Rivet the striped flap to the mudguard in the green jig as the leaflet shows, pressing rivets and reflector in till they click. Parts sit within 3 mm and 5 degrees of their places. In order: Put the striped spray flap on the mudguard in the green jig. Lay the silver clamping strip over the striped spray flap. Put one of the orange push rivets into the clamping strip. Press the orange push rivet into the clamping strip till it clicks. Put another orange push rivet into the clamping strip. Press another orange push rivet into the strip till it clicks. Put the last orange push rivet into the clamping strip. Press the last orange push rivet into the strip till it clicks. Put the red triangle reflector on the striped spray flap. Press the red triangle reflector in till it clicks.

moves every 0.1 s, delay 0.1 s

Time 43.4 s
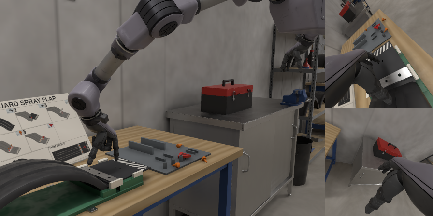C509 R657509613500600500465500594096t515488623i526605624m505606625r484606622l460602603e732491554 L452577476485598491450484415070t515511623i526395625m505457574r489460566l473462559e498469440

L501500500500501500500t500499500i499505501
L505499504500503499500t500495501i499508501
L512498509500505498500t500491501i499510500
L525499519502508496500t500490501i499510500
L536501527503511494500t500490500i499510500
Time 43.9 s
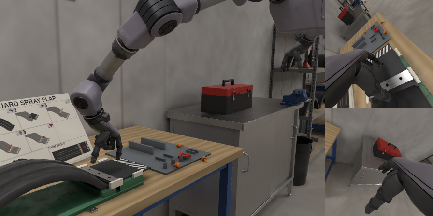C509 R657509613500600500465500594096t515488623i526605624m505606625r484606622l460602603e732491554 L457576480487599493443487419056t515503624i525408625m505457574r489460566l473462559e498468440

L543503533502513492500t500490500i499510500
L544504535500515491500t500489500i499510500
L545504536498515492500t500489500i499510500
L545505535498514494500t500489500i499510500
L546505535497513495500t500490500i499510500
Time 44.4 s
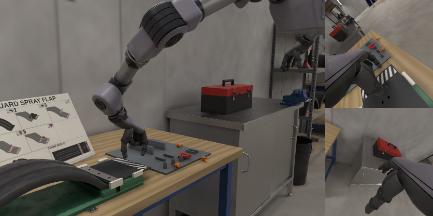C509 R657509613500600500466500594096t515488623i526605624m505606625r484606622l460602603e732491554 L480578498499600495424495436031t515486624i523424626m505457574r489460566l473462559e503479441

L545505535497511496500t500492500i500505500
L546505537496510498500t500496500
L546506535496507499500i499507499r500500499
L547507536495505500500t500501500i500502500r500500501
L547507536495502500500t500497500r500500501
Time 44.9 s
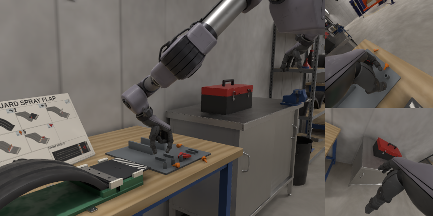C509 R657509613500600500466500594096t515488623i526605624m505606625r484606622l460602603e732491554 L504581516501599488414494449019t515479624i522433625m505457574r489460566l473462559e517501448

L546507537494499500500t500495499i500503499r500499500
L545507535493497499500t501488498i499510497m500500497r500500497l500500498
L546507537492495498500t500501500i500499500m500500501r500500499l500500501
L545508536491494497500t500502501m500500501r500501501l500500501
L542508534494495494500
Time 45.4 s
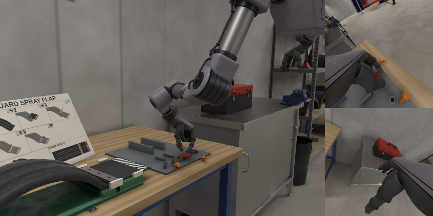C509 R657509613500600500466500594096t515488623i526605624m505606625r484606622l460602603e732491554 L527585535505597475417490445015t515475624i522434625m505457574r489460565l473462559e540519467

L538508530498497492500r500500501
L525507520499498493500
L514505511499499496500
L505503504500499498500
hold
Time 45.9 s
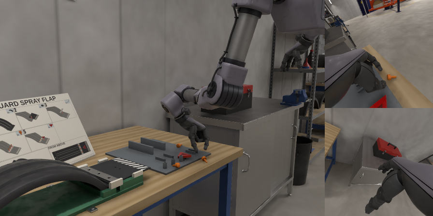C509 R657509613500600500466500594096t515488623i526605624m505606625r484606622l460602603e732491554 L539588544515595473419496442016t515476625i522432625m505457574r489460566l473462560e549522478

hold
hold
L503505496
L506511491
L508518489
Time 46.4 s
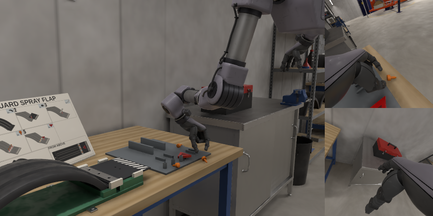C509 R657509613500600500466500594096t515488623i526605624m505606625r484606622l460602603e732491554 L541590543515595473419497442016t515476625i522432625m505457574r489460566l473462560e550522477

L507521491
L504517496
L501509498
L500504500
hold
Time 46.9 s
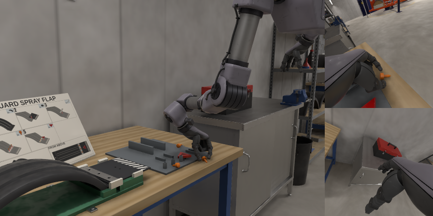C509 R657509613500600500466500594096t515488623i526605624m505606625r484606622l460602603e732491554 L542597540516595473419497442016t515476625i522432625m505457574r489460566l473462560e552523477

hold
Lt500497500
Lt500494500i500503501
hold
Lt500495500i500505500
Lt500496500i500507500
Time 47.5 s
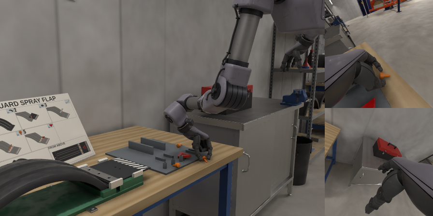C509 R657509613500600500466500594096t515488623i526605624m505606625r484606622l460602603e732491554 L543597540516595473419497442010t515470625i522434626m505457574r489460566l473462560e552523477

Lt500495500i500507500
Lt500499499i500502499
Lt500492498i499508497m500500499r500500499l500500499
Lt501485495i499514494m500500497r500500497l500500497
Lt502481494i498518493
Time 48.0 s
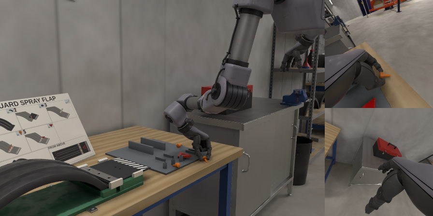C509 R657509613500600500465500594096t515488623i526605624m505606625r484606622l460602603e732491554 L543597540516595473419497442005t514468624i522439626m505457574r489460566l473462559e552523477

L500499500m500500497r500500497l500500498
L500497500t504482494i498518493m500500497r500500497l500500498
L500494500m500500497r500500497l500500498
L500486500t505482494m500500497r500500497l500500498
L500480500
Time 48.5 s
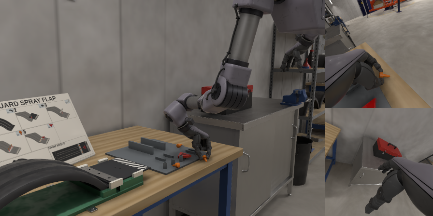C509 R657509613500600500465500594096t515488623i526605624m505606625r484606622l460602603e732491554 L543595540516595473419497442003t513467624i522440625m505456568r489460561l473462555e552523476

L499480500m500500497r500499497l500499498
L500485500
L500491500m500500497r500499498l500499498
hold
L500499500m500499498r500499499l500499498
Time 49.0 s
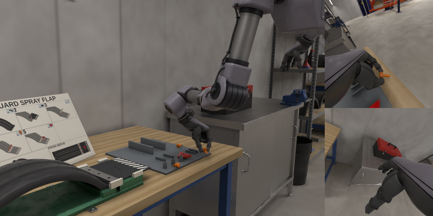C509 R657509613500600500465500594096t515488623i526605624m505606625r484606622l460602603e732491554 L543587540515595473419497442004t514467624i522440625m505456564r488459557l473461552e551523473

hold
hold
L500500500500498501500
L499500500500496503500
L499499499500493505500
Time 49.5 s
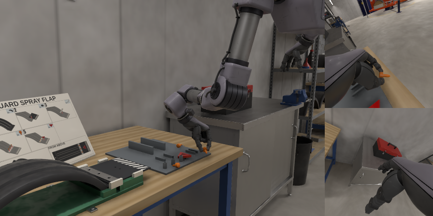C509 R657509613500600500465500594096t515488623i526605624m505606625r484606622l460602603e732491554 L542587540515595473420496440004t514467624i522440625m505455563r488458556l472460551e551523472

L498498497500490507500
L495497495500486510500
L492497493500484511500t505482494r500499499
L489496491500484512500
L486496490500484512500
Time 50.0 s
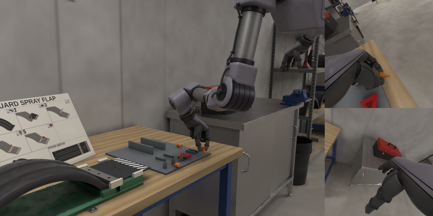C509 R657509613500600500465500594096t515488623i526605624m505606625r484606622l460602603e732491554 L540586538506597475437484424004t514467624i522440625m505455563r488457556l472460551e555522462

L483496488500484512500
L480496486500484511500
L478495484500484512500
L476495483500484512500
L474495482500484512500
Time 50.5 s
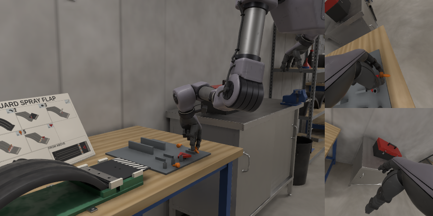C509 R657509613500600500465500594096t515488623i526605624m505606625r484606622l460602603e732490554 L529584531493596474466474410004t515467624i522440625m505455563r488457555l472460551e556519449

L472495481500484512500
L470495479500484512500
L469496478500484512500
L468496478500484512500
L467495478500484512500
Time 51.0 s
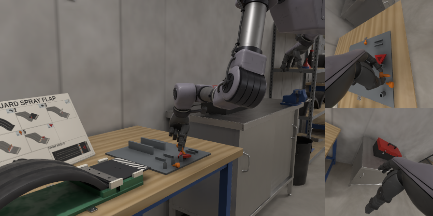C509 R657509613500600500465500594096t515488623i526605624m505606625r484606622l460602603e732490554 L514581520482594471498470405004t515467624i522440625m505455563r488457555l472460551e552513438

L466495477500484512500
L465496476500484512500
L465496476500484512500
L465496476500484513500
L465497477499484512500
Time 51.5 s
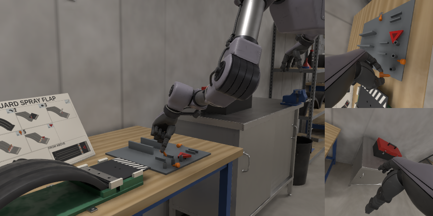C509 R657509613500600500465500594096t515488623i526605624m505606625r484606622l460602603e732490554 L496578508472589464532473409004t515467624i522440625m505455563r488457555l472460551e544506430

L465497476499484512500
L465497477500484512500t505481493
L465497477500483513500
L466498478499483512500
L468498479499484512500
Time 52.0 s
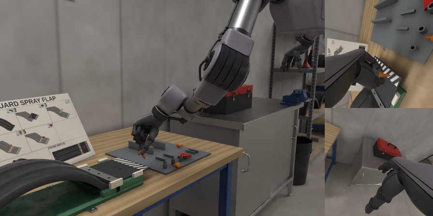C509 R657509613500600500465500594096t515488623i526605624m505606625r484606622l460602603e732491554 L478576495466582455562483423004t516466624i522439626m505455563r488457555l472460551e537502429

L469499480500484512500
L470499480500484512500
L471500482500483512500
L474500484499484512500
L476501485499484512500
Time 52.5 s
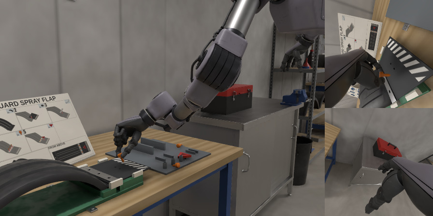C509 R657509613500600500466500594096t515488623i526605624m505606625r484606622l460602603e732491554 L462576485465575444583498445004t516466624i522439626m505455563r488457555l472460551e534504434

L479502486499484512500
L480503487500483512500
L483503490500484512500
L486503492500484512500
L489504494499484512500
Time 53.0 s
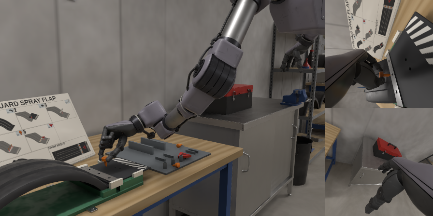C509 R657509613500600500466500594096t515488623i526605624m505606625r484606622l460602603e732491554 L452576478468568434594516471004t516466624i522439626m505455563r488457555l472460551e534510446

L492505496499485510500
L495505498500488509500
L497503499500491507500
L500502500500495504500
L500501500
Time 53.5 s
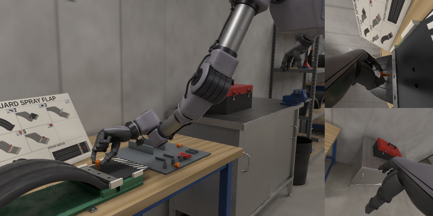C509 R657509613500600500466500594096t515488623i526605624m505606625r484606622l460602603e732491554 L449578476473563427595531492004t516466624i522439626m505455563r488457555l472460551e534515458

L500500499499499501500t503482494
hold
L500500501500500500500
L500501500
L500503499499501498500
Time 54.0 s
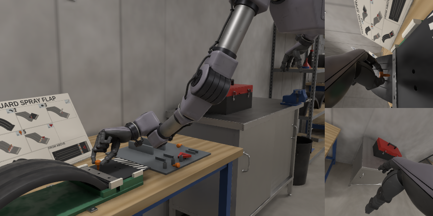C509 R657509613500600500466500594096t515488623i526605624m505606625r484606622l460602603e732491554 L449579476473562427594532493004t515466624i522439626m505455563r488457555l472460551e534515458

L500505499498503497500
L500506500498503497500
L500506499
L500506500
L500506500
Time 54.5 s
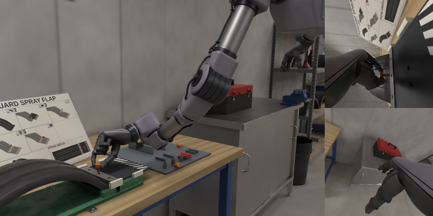C509 R657509613500600500466500594096t515488623i526605624m505606625r484606622l460602603e732491554 L449581475473562426595528489004t515466624i522439626m505455563r488457555l472460551e535515459

L501506501
L500506501
L500506500
L500505500
L500504500
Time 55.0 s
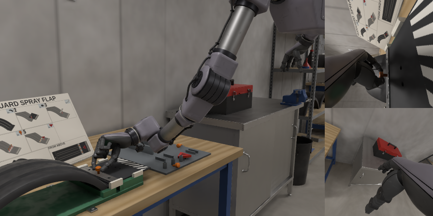C509 R657509613500600500466500594096t515488623i526605624m505606625r484606622l460602603e732491554 L449584476473562426595528489004t515466624i522439626m505455563r488457555l472460551e535516462

L500503500
hold
hold
hold
Lt502491498i499510497
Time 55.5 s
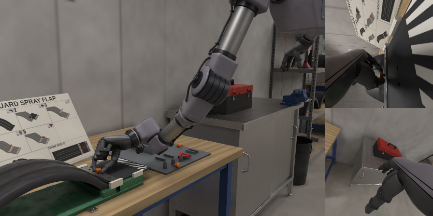C509 R657509613500600500465500594096t515488623i526605624m505606625r484606622l460602603e732491554 L449585476473562426595529489004t515466624i522439626m505455563r488457555l472460551e535516462

Lt500499500i500501500
Lt500501500i500499500
L500500500
Lt500501500i500500499
Li500499500
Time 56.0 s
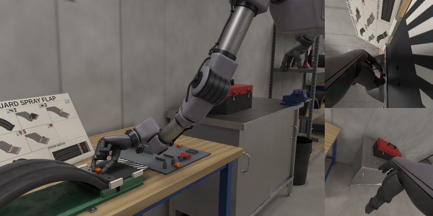C509 R657509613500600500465500594096t515488623i526605624m505606625r484606622l460602603e732491554 L449585476473562426595528489007t515468624i522437626m505455563r488457555l472460551e535516462

Lt501505500i501495500m500500501r500500501
Lt501506500m500501505r500502505l500501504
Lt501507500i500498500m500500506r500501505
Lt501506500m500500506r500501505l500501505
L500500500t501505500m500500506r500501505l500501505
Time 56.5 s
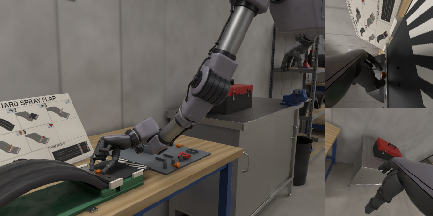C509 R657509613500600500465500594096t515488623i526605624m505606625r484606622l460602603e732491554 L449585476473562426595529489013t515473624i522433626m505456568r488458560l473461554e535516462

L500498500m500501505r500501505
L499494500501500499500t501504501
L496489501503500498500t501502501l500500501
L491489502505500498500t500498500
L486495503508500497500t500496500
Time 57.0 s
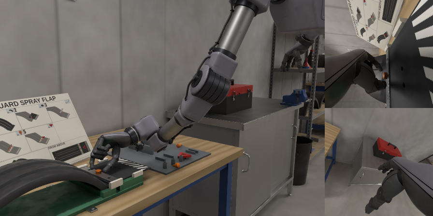C509 R657509613500600500465500594096t515488623i526605624m505606625r484606622l460602603e732491554 L448582476474564428596527490017t516477625i522433626m505457574r489459565l473462559e533514459

L487502503508500497500
L492506502
L498508501
L501508501t504497500
L501507499t507497500
